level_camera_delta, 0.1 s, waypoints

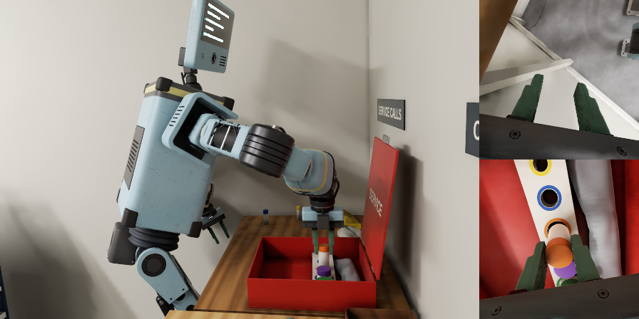R 213 434 1011, 1 100 2, 98 0 -18, 29. L -112 578 1531, 41 91 -7, -90 39 -20, 39. Base. Camera 1285, -1 16 99, 100 6 0

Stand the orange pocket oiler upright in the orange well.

R500502501499500500497 L500499500500500501500 B499500500
